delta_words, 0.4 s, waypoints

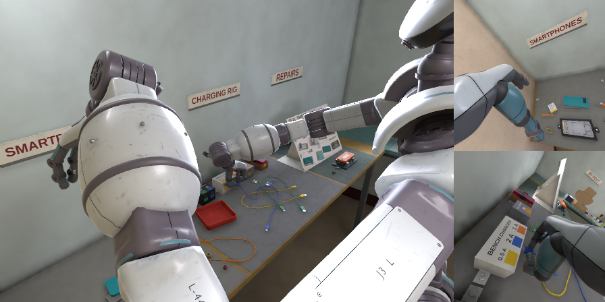R 51 786 1244, 3 100 4, 74 -5 67, 3, tips 25 42 133, 27 73 135, 9 56 79. L -267 337 539, 1 100 0, 95 0 -30, 119, tips 22 14 152, 30 -130 154, 6 -130 154. Base. Camera 825, 0 44 90, 100 0 0

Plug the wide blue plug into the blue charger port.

R right 4 down 1 near 3 tipaway 0 close 3t502510496i501491495m500500500 L right 0 B500500500
